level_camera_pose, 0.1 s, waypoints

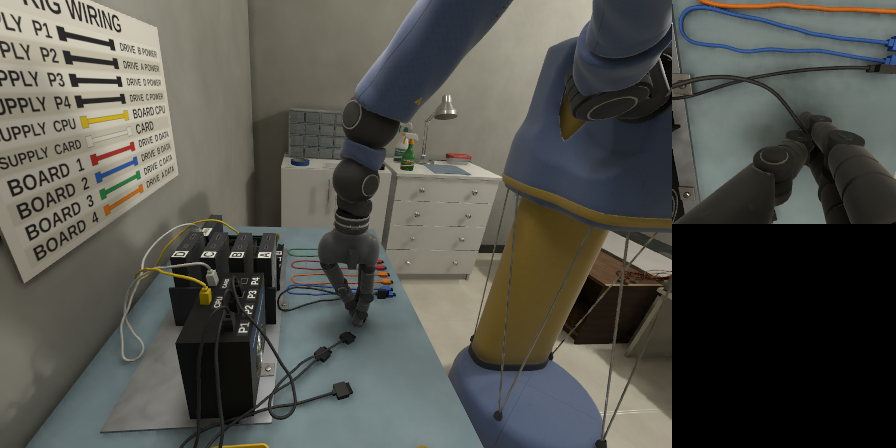R 42 395 477, 0 100 0, 100 0 10, 0, tips 0 25 174, 15 26 190, -15 27 190. Base. Camera 1231, 3 41 91, 100 -7 0
R511599369500600500600500510000t500500500i500500500m500500500 B500500500

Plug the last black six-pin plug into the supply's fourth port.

Rt500479502i500488443m500485443
